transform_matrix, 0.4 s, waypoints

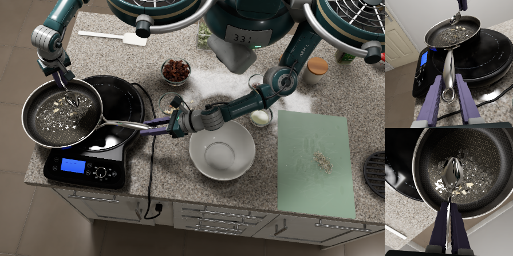R 218 -556 186, -4 -13 -99, 68 -73 7, 6. L 332 -268 157, 1 -86 -51, -97 11 -20, 25. Camera 790 -113 1159, -43 -1 -90, -11 99 4
right matrix: 0.732 0.680 -0.040 0.218 0.671 -0.731 -0.126 -0.556 -0.115 0.066 -0.991 0.186; gripper: 0.006
left matrix: -0.229 -0.973 0.007 0.332 -0.496 0.110 -0.861 -0.268 0.837 -0.201 -0.508 0.157; gripper: 0.025

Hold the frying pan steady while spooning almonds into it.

right matrix: 0.736 0.677 -0.007 0.218 0.674 -0.733 -0.098 -0.555 -0.071 0.068 -0.995 0.185; gripper: 0.000
left matrix: -0.216 -0.976 0.021 0.334 -0.496 0.091 -0.864 -0.268 0.841 -0.197 -0.503 0.157; gripper: 0.000
